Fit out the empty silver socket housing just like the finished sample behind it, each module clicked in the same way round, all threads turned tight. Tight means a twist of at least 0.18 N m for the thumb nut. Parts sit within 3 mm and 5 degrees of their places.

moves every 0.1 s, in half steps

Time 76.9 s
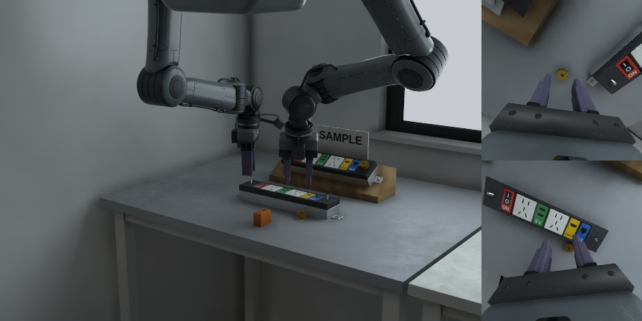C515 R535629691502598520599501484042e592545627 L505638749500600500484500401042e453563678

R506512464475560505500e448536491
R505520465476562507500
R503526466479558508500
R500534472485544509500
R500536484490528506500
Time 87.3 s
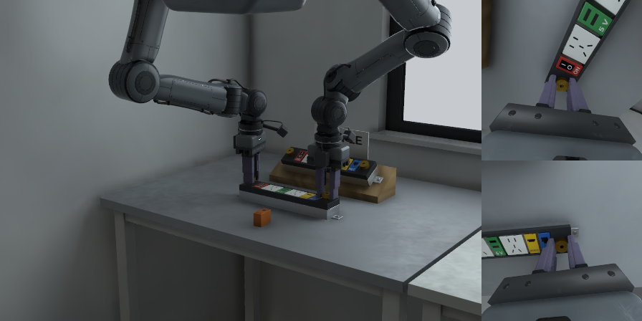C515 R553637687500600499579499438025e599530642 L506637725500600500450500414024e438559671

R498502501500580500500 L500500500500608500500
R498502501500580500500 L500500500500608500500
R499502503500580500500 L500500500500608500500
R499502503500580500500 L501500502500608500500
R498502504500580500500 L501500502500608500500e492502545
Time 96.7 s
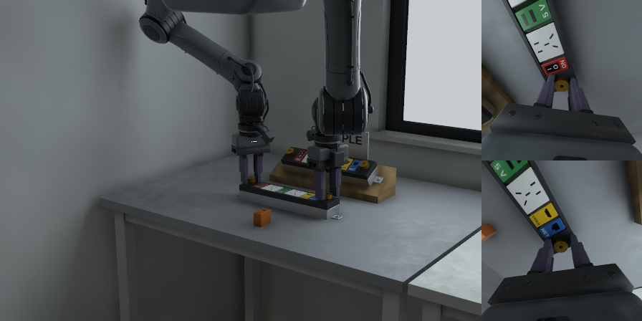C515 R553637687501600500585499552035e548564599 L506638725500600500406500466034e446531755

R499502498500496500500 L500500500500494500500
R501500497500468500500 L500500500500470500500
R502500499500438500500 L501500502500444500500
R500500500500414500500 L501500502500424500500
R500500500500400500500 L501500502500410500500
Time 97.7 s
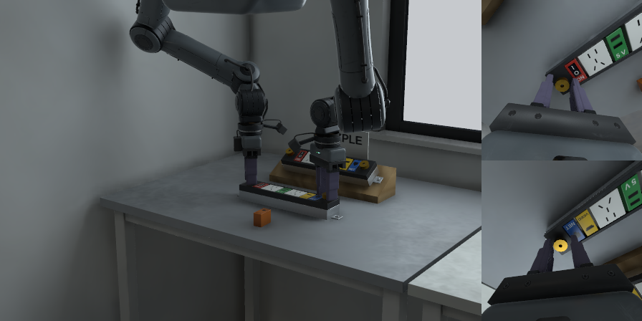C515 R553637687501600501449500586035e558564603 L506638725500600500516500401035e440537748

R500500500498394501500 L502500499500406500500
R500500500498394501500 L501500502500404500500e485520471
R501500502500394500500 L500500500500404500500
R502502499500394500500 L499502498501406502500
R500500500498394501500 L502500499500406500500
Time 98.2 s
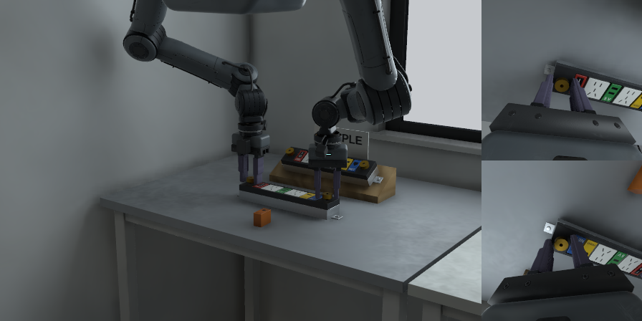C515 R553637687500600501400500502035e571560611 L506638725500600500587500451035e436542741

R500500500498394501500 L501500502500404500500
R498500501498394501500 L498500501500404500500
R500500500500394500500 L499500498500406500500
R500500500500392500500 L500500500500406500500
R500500500498392501500 L500500500501404502500e490524455
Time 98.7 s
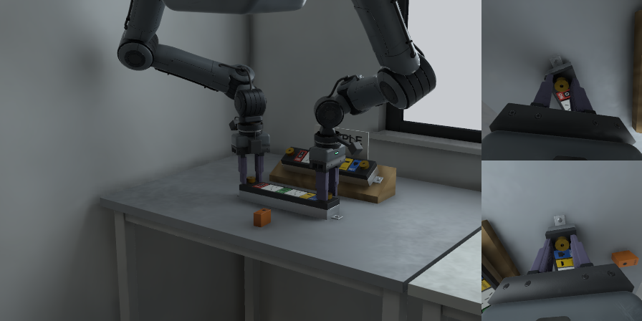C515 R553637687500600500447500415035e584553619 L506638725501600500592500539035e432547732

R500500500498394501500 L500500500501404502500
R500500500500394500500 L502502499500406500500
R502500499500394500500 L500502500500406500500
R500500500500392500500 L500500500500404500500
R500500500500392500500 L500500500500404500500
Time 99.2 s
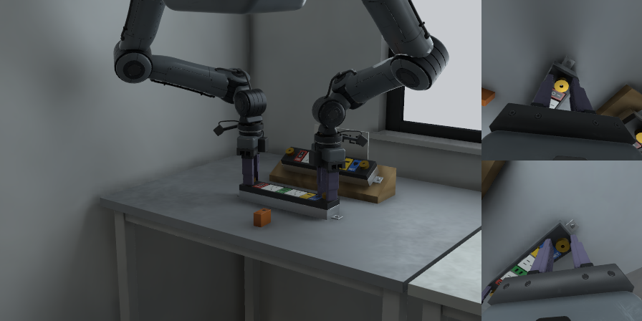C515 R553637687500600500545500411035e592545628 L506638725500600500525500597035e431553718

R500500500498394501500 L500500500500406500500e500524430
R500498500498396501500 L500500500500408500500
R500498500501408502500 L500500500500418500500
R500500500501426502482 L500500500501436502483
R500500500500456500500 L500498500503462501500
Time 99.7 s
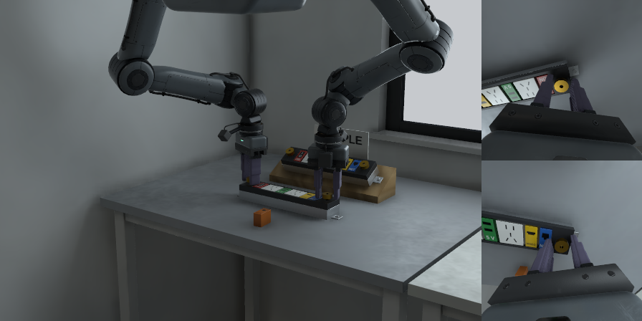C515 R553637687500600500595500469035e597537635 L506638725500600500456500590035e432558701

R498500501500484500500 L500498500502486499500
L498500501500498500500
hold
hold
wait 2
R500500500500544500490 L501500502500526500490
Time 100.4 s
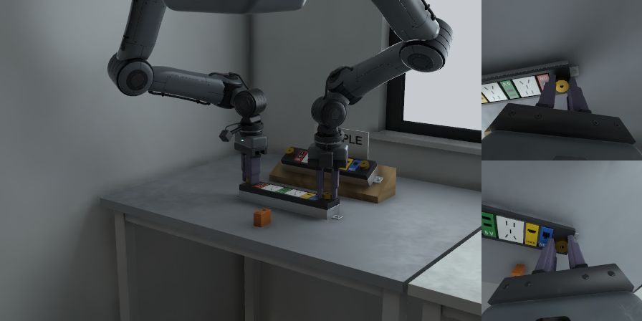C515 R553637687500600500597500476025e597537636 L506638725500600500450500587025e431558699

R500500500500588500500 L501500502500554500500
R498500501500604500500 L501500502500574500500
R498500501500606500500 L501500502500584500500
R498500501500604500500 L501500502500588500500
R497500502500604500500 L500500500500590500500
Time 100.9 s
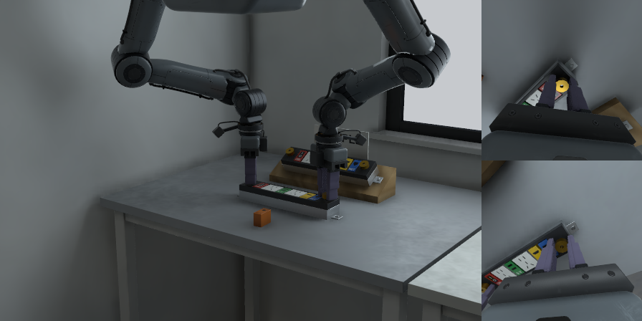C515 R554637687500600499539499408025e593545628 L506638725500600500516500599025e430554715

R497500502500606500500 L500500500500590500500
R498500504501606502500 L500500500500590500500
R498500504501606502500 L502500499500588500500
R496500505500606500500 L502502499500588500500
R497500506500606500500 L500502500500588500500
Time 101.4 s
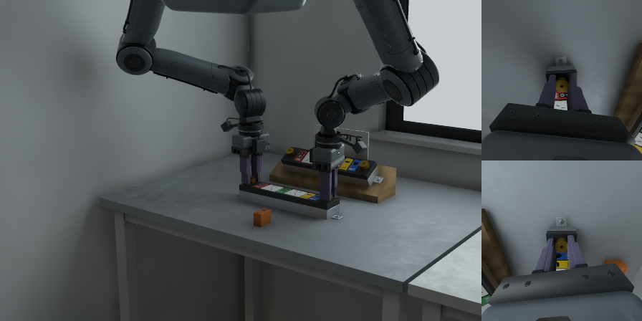C515 R554637686500600499444499417025e584552620 L506638725500600500585500553025e432548729

R497500506503604501500 L500502500500588500500
R497500506503604501500e461524474 L500502500500588500500
R498500508503606501500 L500502500500588500500
R500500507502606499500 L500502500500590500500
R500500507502606499500 L500502500500590500500
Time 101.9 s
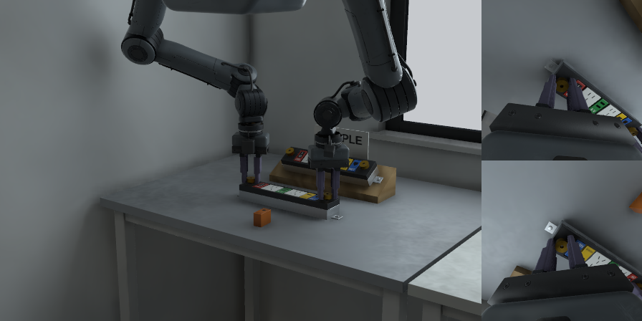C515 R553637686500600500400500502025e572559612 L506638725500600500596500471025e435543739

R500500507502606499500 L500502500500588500500
R501500509502606499500 L500502500500588500500
R502500508502606499500 L500502500500588500500
R502500508502606499500 L500502500500588500500
R503500505502606499500 L500502500500588500500
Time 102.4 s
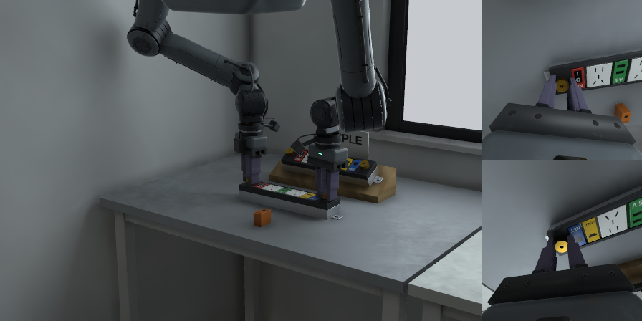C515 R553637686500600500448500585025e557563604 L506638725500600500542500409025e439538746

R503500505502606499500e475502482 L500502500500590500500
R503500505502606499500 L498502501500590500500
R503500505502606499500 L498502501500588500500
R505500504502604499500 L498502501500588500500e512492512
R504500502502604499500 L498502501500588500500
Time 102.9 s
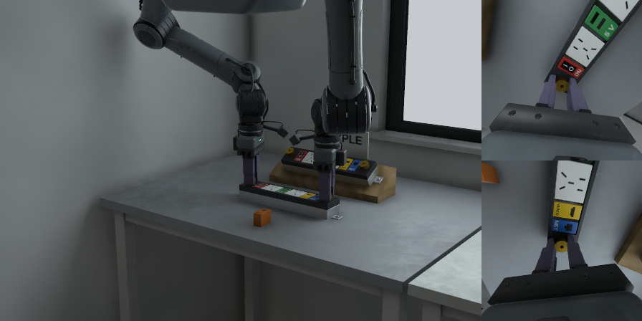C515 R553638687500600500544500590025e550564600 L506638725500600500460500408025e443535751

R504500502502606499500 L498502501500590500500
R504500502502606499500 L498502501501588502500
R502500503502602499500e475498505 L498502501501576502500
R501500502499594498510e470498513 L498502501500560500510
R501500502500560500500 L498502501500536500500
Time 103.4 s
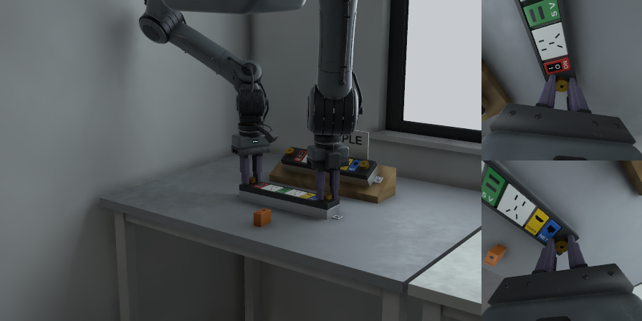C515 R553638687500600499599500514025e543564600 L506638725500600500408500460025e446531755

R501500502502522499500 L498502501501514502500
hold
R501500502500492500500 L498502501500494500500
R498500501500454500500 L503500501500468500500
R498500501500414500500 L503500501500440500500
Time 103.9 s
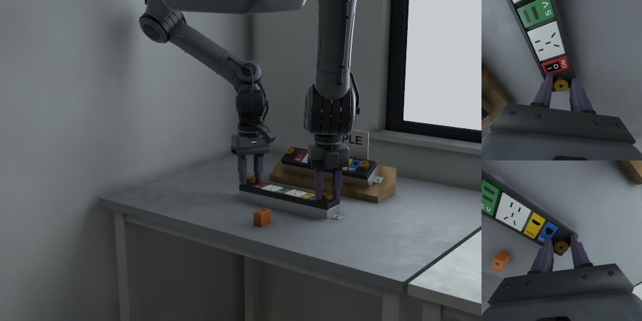C515 R553638687500600499598500518035e543564600 L506638726500600500410500457035e446531754

R501500497500396500500 L502500499500416500500
R502500499500394500500 L500500500500402500500
R498500501500394500500 L500500500500398500500
R498500501501394502500 L500500500500398500500
R500502500501396502500 L500500500500398500500
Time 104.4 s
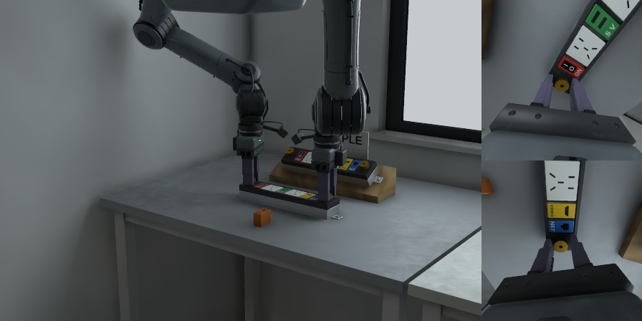C515 R553637687501600500537500593035e548564599 L506638725500600499477499403035e442535750

R500502500500396500500 L500500500500396500500
R500500500500396500500 L500500500501396502500
R500500500498396501500 L502500499501398502500
R502500499498396501500e527498519 L502502499500398500500e482522469
R500500500500394500500 L498502501500396500500
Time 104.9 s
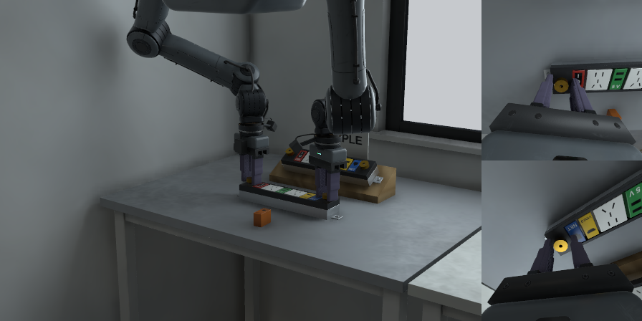C515 R553638687501600501442500581035e554564601 L506638725500600499569500427035e437540743

R500500500500394500500 L500500500500396500500
R500500500498396501500 L500500500502398499500
R501500502498396501500 L500500500501398502500
R498500501498396501500e549488532 L500500500500398500500
R500500500500396500500 L502500499500396500500
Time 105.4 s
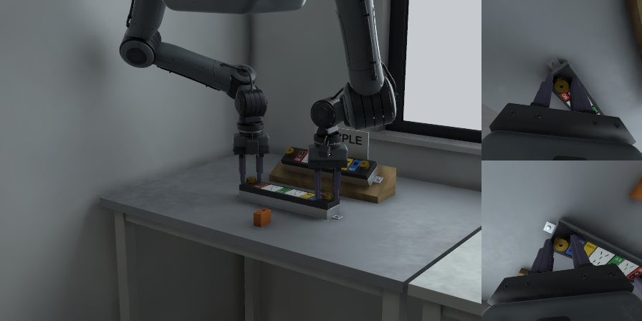C515 R553638687500600501400500494035e565562608 L506638725500600500599500517035e433546734

R500500500500396500500 L500500500500396500500
R502502499498396501500 L500500500500398500500e488526449
R500500500498396501500 L500500500500398500500
R500500500498396501500 L500500500500398500500
R500500500498396501500 L500500500501398502500
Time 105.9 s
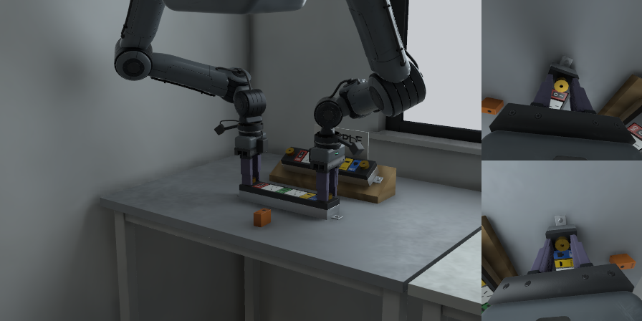C515 R553638687500600500452500412035e579556617 L506638726501600500540500591035e430552720

R500500500500396500500 L500500500501398502500
R500500500500394500500 L502500499500400500500
R500500500500396500500 L499502498500412500500
R500498500501406502482 L500500500500428500482
R500498500498440501500 L500500500502458499500
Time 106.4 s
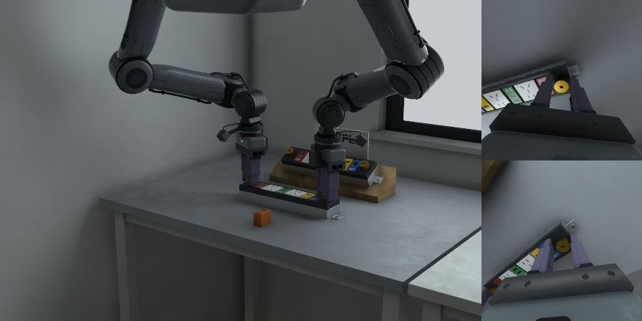C515 R553638687500600500545500411035e590548624 L506638725500600500456500590035e431558702

R500500500498478501500 L500500500502486499500
hold
R499500503
hold
hold
R499500503502544499500 L500500500500528500500
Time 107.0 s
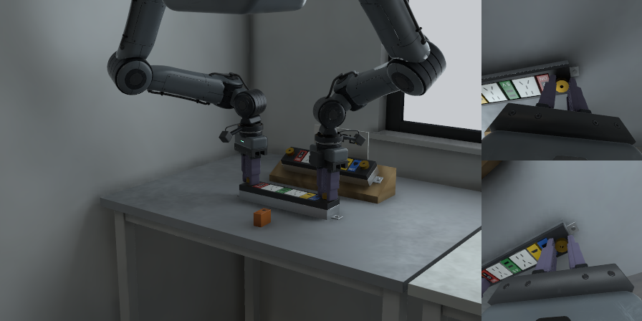C515 R553638687500600499554499416025e590547626 L506638725500600500451500587024e431558702

R499500503502588499500 L500500500500558500490
R498500504503604501500 L500500500500578500500
R498500504501606502500 L500500500500590500500
R498500504501608502500 L500500500500594500500
R498500504500608500500 L500500500500594500500
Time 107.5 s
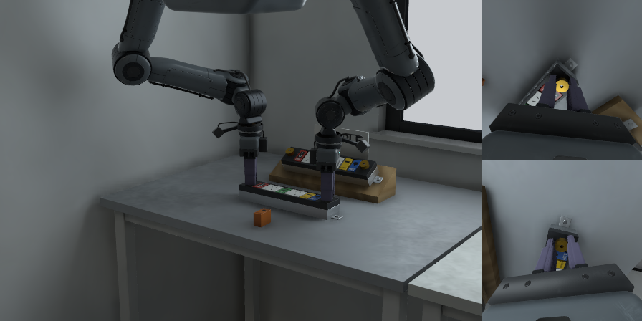C515 R553638687499600499466499406025e582554618 L506638725501600500522500598024e430553717

R499500505500606500500 L500500500500596500500
R499500505502606499500 L500500500500596500500
R499500505503608501500 L500500500500594500500
R499500505503608501500 L500500500500594500500
R499500505502606499500 L500500500500594500500
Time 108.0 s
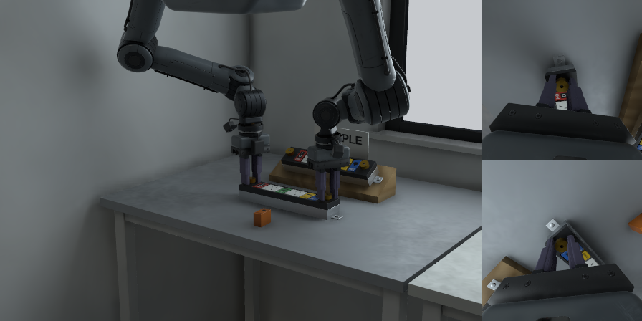C515 R553638686500600500405500468025e568561610 L506638725500600500586500551024e432547732

R500500507502608499500 L500500500500596500500
R500500507503608501500 L500500500500596500500
R501500506503608501500 L500500500500594500500e510486524
R501500506501608502500 L500500500500596500500
R501500506501606502500 L500500500500596500500
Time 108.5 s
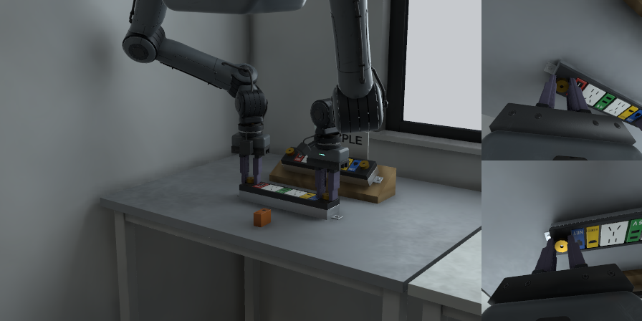C515 R553638687500600500429500570025e555564602 L506638725500600500589500455024e436542741

R501500506503606501500 L500500500500594500500
R501500506502608499500 L500500500500594500500
R502500503502608499500 L500500500500596500500
R502500503502606499500 L500500500500596500500
R502500503502606499500 L500500500500596500500
